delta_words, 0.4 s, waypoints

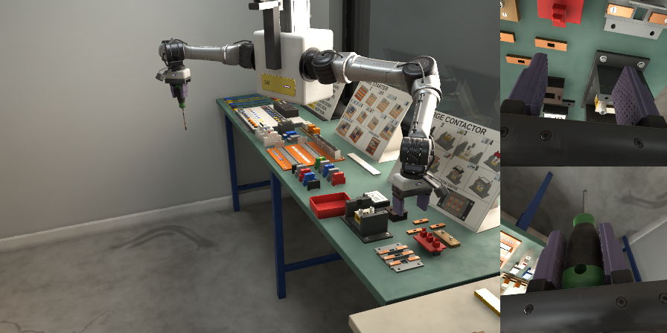R -324 447 1810, 0 100 0, -92 0 38, 31. L 413 647 1113, -1 100 1, -96 0 -26, 66. Base. Camera 763, -3 40 92, 100 7 0

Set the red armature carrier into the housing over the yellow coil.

R right 0 close 31 L right 45 down 47 near 38 tipaway 0 B500500500
